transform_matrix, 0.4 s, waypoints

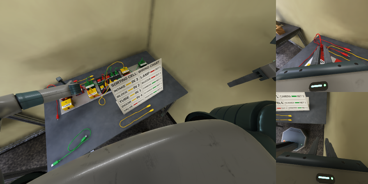R 227 -583 1147, 25 2 -97, 8 -100 0, 28. L 703 435 909, 55 69 -47, 78 -63 0, 13. Base. Head -19 58. Camera 118 -24 1526, 49 -17 -85, -33 -95 0
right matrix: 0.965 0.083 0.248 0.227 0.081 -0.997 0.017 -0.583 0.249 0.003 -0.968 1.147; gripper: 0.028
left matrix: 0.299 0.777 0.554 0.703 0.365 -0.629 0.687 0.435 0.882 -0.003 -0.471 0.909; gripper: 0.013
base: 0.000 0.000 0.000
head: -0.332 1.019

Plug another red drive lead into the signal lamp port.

right matrix: 0.965 0.083 0.249 0.227 0.081 -0.997 0.017 -0.583 0.249 0.003 -0.968 1.147
left matrix: 0.267 0.707 0.655 0.729 0.267 -0.707 0.655 0.512 0.926 0.000 -0.377 1.024; gripper: 0.000
